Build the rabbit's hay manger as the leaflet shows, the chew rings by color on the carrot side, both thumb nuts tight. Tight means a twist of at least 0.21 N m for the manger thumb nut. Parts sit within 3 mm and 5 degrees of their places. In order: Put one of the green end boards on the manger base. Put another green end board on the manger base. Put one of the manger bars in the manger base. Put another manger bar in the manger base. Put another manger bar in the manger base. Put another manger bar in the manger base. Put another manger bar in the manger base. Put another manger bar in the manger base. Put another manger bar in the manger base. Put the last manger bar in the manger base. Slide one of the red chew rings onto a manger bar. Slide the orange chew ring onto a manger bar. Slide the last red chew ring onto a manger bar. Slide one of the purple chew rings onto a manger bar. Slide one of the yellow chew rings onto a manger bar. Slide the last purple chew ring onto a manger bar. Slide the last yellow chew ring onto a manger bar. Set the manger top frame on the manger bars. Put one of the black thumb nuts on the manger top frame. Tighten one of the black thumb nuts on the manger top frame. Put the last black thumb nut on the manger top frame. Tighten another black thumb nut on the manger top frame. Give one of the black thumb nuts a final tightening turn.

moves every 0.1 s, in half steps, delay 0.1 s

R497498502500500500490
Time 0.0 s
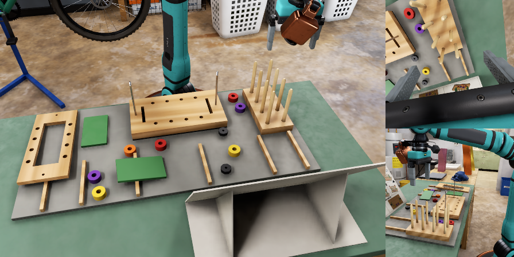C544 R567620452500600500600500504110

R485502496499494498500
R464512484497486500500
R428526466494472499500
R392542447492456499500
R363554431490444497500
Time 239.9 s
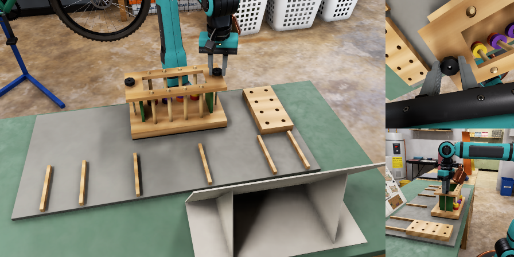C544 R516646460500600500402500519028

R500498503500658500500
R500498503500660500500
R500498503500660500500
R500498503500660500500
R500498503500660500500
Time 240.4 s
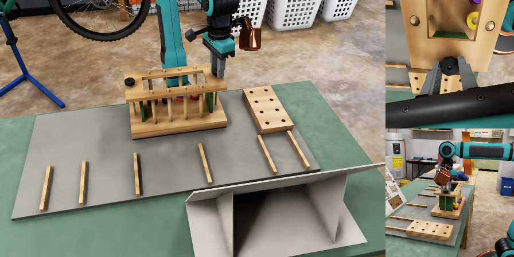C544 R516646460500600500464500593028

R501498502500660500500
R501498502500660500500
R501498502500660500500
R501498502500660500500
R501498502500660500500
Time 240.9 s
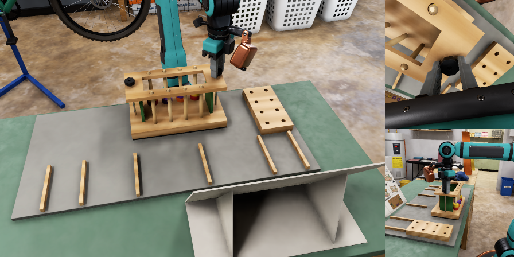C544 R516646461500600500563500578028

R500498500500660500500
R498498501500660500500
R498498501500660500500
R498498501500660500500
R500498503500660500500
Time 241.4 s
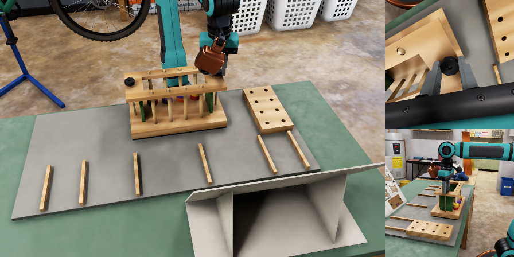C544 R516646461500600500599500485028

R500498503500652500500
R500498503500612500500
R500498503500568500500
hold
hold
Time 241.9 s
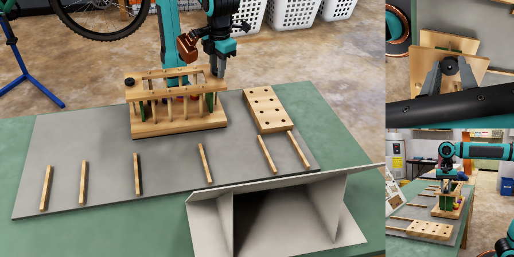C544 R516646461500600500555500417028

hold
hold
R498498501500544500500
R498498501500590500500
R498498501500630500500
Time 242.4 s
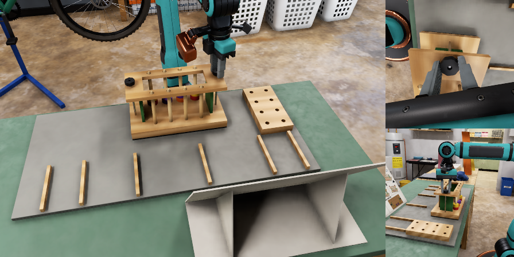C544 R516647461500600500546500411028

R498498501500646500500
R500498503500624500500
R500498503500582500500
R500498503500542500500
hold
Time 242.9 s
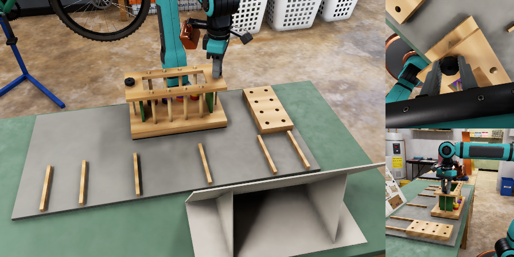C544 R516647460500600500469500405028

hold
hold
R500498503500508500500
R500498503500538500500
R500498503500574500500
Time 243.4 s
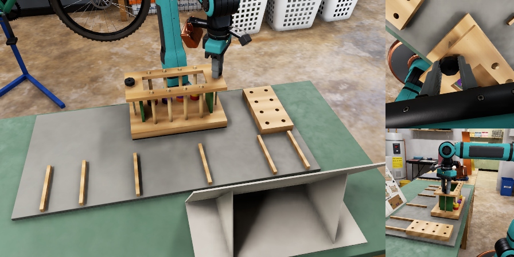C544 R516647460500600500463500407028

R500498503500604500500
R500498503500612500500
R500498503500588500500
R500498503502556499500
hold
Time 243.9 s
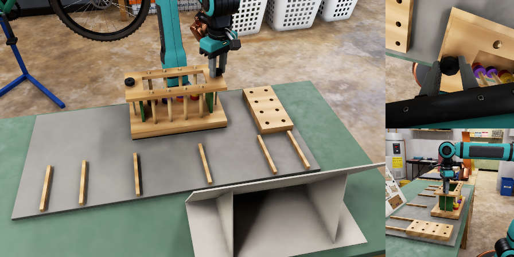C544 R516647461500600500420499439030

hold
R500498500500504500500
hold
R500498500500494500510
R500498500500456500507
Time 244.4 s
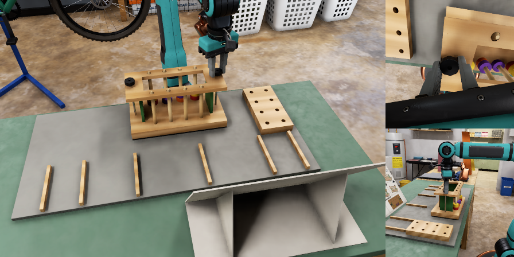C544 R516647461500600500414500449029

R500498503500412500500
R500498503500374500500
R500498503500356500500
R500498503500348500500
R500498503500346500500
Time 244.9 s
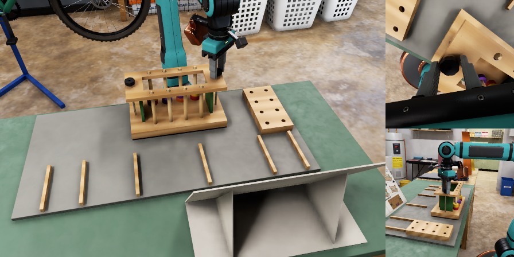C544 R516647460500600501452500412036

R500498503500346500500
R500498503499346498500
R498498501499346498500
R498498501499344498500
R500498503497344500500
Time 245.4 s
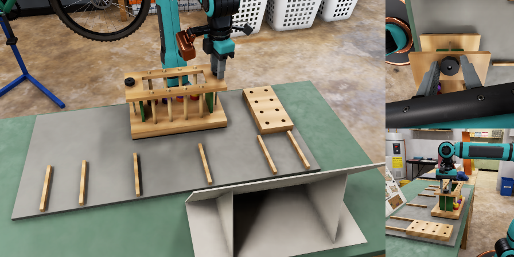C544 R516647461500600501548501412036

R501498502498344501500
R500498503498352501500
R500498503500420500500
R498498501500508500464
R500498503499588498500
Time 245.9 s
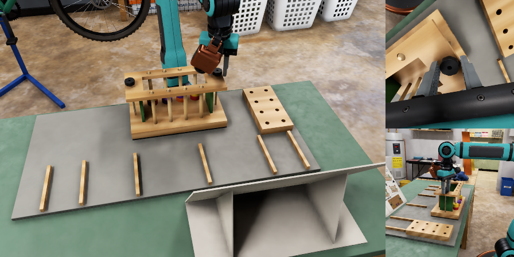C544 R517647460499600500599501483036

R500498503499634498500
R500498503500624500500
R500498503500586500500
hold
hold
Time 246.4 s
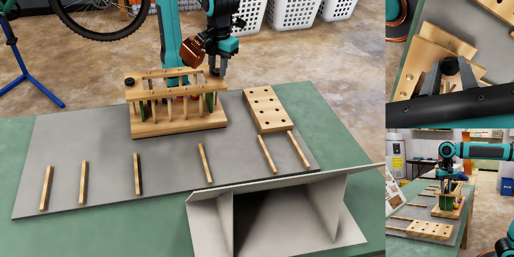C544 R517647461500600500575500434029

hold
hold
R498498501500510500500
R498498501500536500500
R498498501500568500500
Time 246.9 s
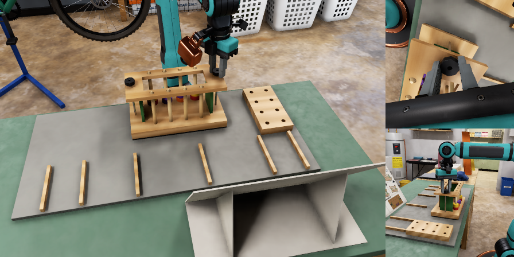C544 R517647461500600500570500429029

R500498503500596500500
R500498503500604500500
R500498503500580500500
R498498501500548500500
hold
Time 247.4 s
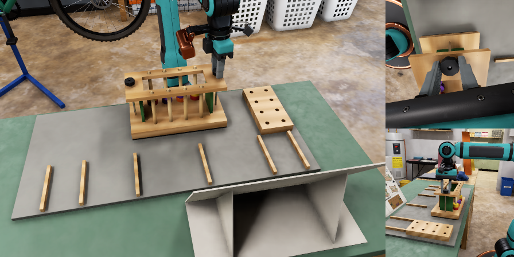C544 R517647461500600500531500405029

hold
hold
hold
R500498503500502500515
hold
